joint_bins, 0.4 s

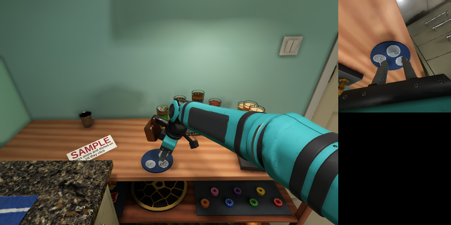R joints -17 -3 114 18 57 -60, 612 229 63, 12 31 -94, -93 36 0, 36. Base. Camera 46 242 609, 85 -5 -53, -8 -100 -2

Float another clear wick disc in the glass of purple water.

129 130 134 131 119 121 84 128 128 128
